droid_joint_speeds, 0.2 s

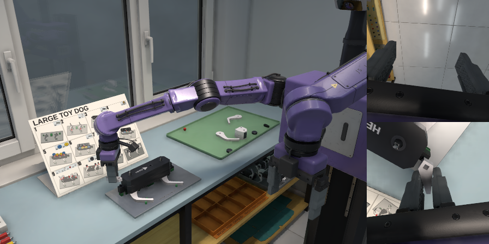R joints 99 9 -41 35 66 -86 32, 638 -467 807, -1 0 -100, 62 78 0, 18. L joints 161 1 16 97 15 -77 39, 492 151 1017, 0 0 -100, 0 100 0, 94. Torso joints 657. Base. Camera 1026 476 1461, -54 -73 -41, -80 60 -1

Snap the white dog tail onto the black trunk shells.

[-0.06, 0.03, 0.02, -0.07, -0.01, 0.01, 0.02, 0.99, 0.00, 0.00, 0.00, 0.00, 0.00, 0.00, 0.00, 0.00, 0.000, 0.000, 0.000, 0.00]
